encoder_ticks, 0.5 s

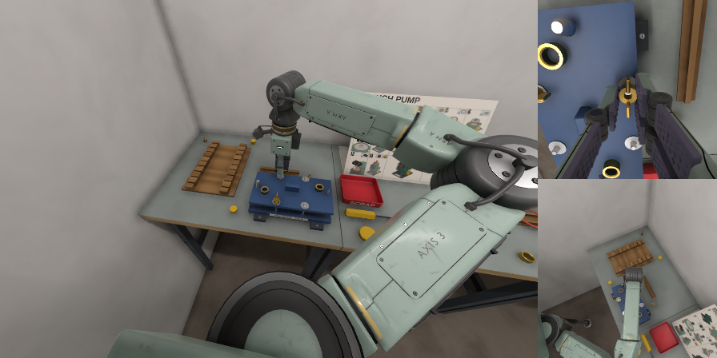R joints 55 110 -79 114 -68 91 -24, 649 42 111, 0 0 -100, 100 -8 0, 15. Torso joints 591. Base. Camera 234 13 519, 66 11 -74, 16 -99 0
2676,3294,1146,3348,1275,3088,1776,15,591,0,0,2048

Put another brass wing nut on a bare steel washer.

2675,3294,1134,3352,1269,3076,1962,8,591,0,0,2048
